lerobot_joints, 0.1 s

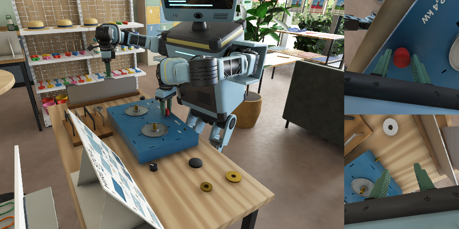R joints 116 84 -82 125 100 -102 76, 344 -402 215, 1 0 -100, -56 -83 -1, 50. L joints 114 8 -103 123 89 -77 -146, 276 -14 86, 1 0 -100, 98 18 1, 41. Torso joints 475. Base. Camera 1009 751 614, -63 -62 -46, -70 71 0
{"right_j1.pos": 115.6, "right_j2.pos": 83.9, "right_j3.pos": -82.0, "right_j4.pos": 124.5, "right_j5.pos": 100.1, "right_j6.pos": -102.3, "right_j7.pos": 75.7, "right_grip.pos": 45, "left_j1.pos": 113.9, "left_j2.pos": 8.1, "left_j3.pos": -103.1, "left_j4.pos": 122.9, "left_j5.pos": 88.6, "left_j6.pos": -76.6, "left_j7.pos": -145.5, "left_grip.pos": 37, "t1.pos": 475.2, "forward.pos": 0.0, "left.pos": 0.0, "turn_left.pos": 0.0}

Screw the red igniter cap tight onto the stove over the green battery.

{"right_j1.pos": 115.7, "right_j2.pos": 83.9, "right_j3.pos": -81.9, "right_j4.pos": 124.6, "right_j5.pos": 100.1, "right_j6.pos": -102.4, "right_j7.pos": 75.7, "right_grip.pos": 45, "left_j1.pos": 113.5, "left_j2.pos": 8.1, "left_j3.pos": -102.7, "left_j4.pos": 122.8, "left_j5.pos": 88.7, "left_j6.pos": -77.2, "left_j7.pos": -119.2, "left_grip.pos": 37, "t1.pos": 474.9, "forward.pos": -0.1, "left.pos": 0.0, "turn_left.pos": 0.0}
